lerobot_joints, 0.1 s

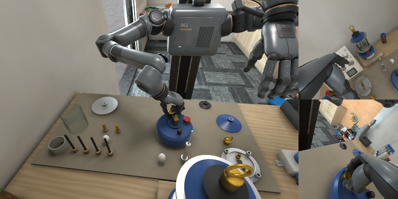R joints 51 63 -48 109 109 -74 -58, 498 -125 92, 0 0 -100, -30 96 -1, 19, tips 16 29 123, 25 65 124, 6 64 123, -13 42 57. L joints 94 60 -60 89 -104 85 -130, 601 79 339, 0 0 -100, -100 0 0, 96, tips 17 13 122, 29 -106 123, 6 -107 125, -18 -107 121. Torso joints 651. Base. Camera 952 -176 562, -75 -7 -66, -8 100 -2
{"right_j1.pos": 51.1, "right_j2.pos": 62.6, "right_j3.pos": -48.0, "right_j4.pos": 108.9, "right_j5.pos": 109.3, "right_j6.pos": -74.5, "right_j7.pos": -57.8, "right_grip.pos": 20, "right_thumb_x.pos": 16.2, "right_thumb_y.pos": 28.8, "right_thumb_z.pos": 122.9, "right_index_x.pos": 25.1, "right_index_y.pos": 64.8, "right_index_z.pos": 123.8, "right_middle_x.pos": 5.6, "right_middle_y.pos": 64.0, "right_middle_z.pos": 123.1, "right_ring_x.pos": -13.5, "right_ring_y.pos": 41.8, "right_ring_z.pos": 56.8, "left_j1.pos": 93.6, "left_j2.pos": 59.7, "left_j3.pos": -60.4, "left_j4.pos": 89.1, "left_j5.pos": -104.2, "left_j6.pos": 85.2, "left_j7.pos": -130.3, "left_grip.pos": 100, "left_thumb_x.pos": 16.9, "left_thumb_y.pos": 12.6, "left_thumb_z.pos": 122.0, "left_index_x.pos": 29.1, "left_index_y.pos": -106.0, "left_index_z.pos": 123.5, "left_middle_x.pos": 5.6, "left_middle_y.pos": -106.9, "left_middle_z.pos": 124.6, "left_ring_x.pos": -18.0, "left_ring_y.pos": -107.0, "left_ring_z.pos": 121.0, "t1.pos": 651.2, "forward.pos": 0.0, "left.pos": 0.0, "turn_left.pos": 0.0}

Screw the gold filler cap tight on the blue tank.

{"right_j1.pos": 46.9, "right_j2.pos": 68.6, "right_j3.pos": -47.5, "right_j4.pos": 117.4, "right_j5.pos": 101.7, "right_j6.pos": -61.9, "right_j7.pos": -38.4, "right_grip.pos": 5, "right_thumb_x.pos": 19.2, "right_thumb_y.pos": 41.8, "right_thumb_z.pos": 119.9, "right_index_x.pos": 25.1, "right_index_y.pos": 58.8, "right_index_z.pos": 122.8, "right_middle_x.pos": 5.6, "right_middle_y.pos": 60.0, "right_middle_z.pos": 122.1, "right_ring_x.pos": -13.5, "right_ring_y.pos": 42.8, "right_ring_z.pos": 56.8, "left_j1.pos": 93.6, "left_j2.pos": 59.7, "left_j3.pos": -60.4, "left_j4.pos": 89.1, "left_j5.pos": -104.3, "left_j6.pos": 85.2, "left_j7.pos": -130.3, "left_grip.pos": 100, "left_thumb_x.pos": 16.8, "left_thumb_y.pos": 12.6, "left_thumb_z.pos": 122.0, "left_index_x.pos": 29.1, "left_index_y.pos": -106.0, "left_index_z.pos": 123.5, "left_middle_x.pos": 5.6, "left_middle_y.pos": -106.9, "left_middle_z.pos": 124.6, "left_ring_x.pos": -18.0, "left_ring_y.pos": -107.0, "left_ring_z.pos": 121.0, "t1.pos": 651.2, "forward.pos": 0.0, "left.pos": 0.0, "turn_left.pos": 0.0}
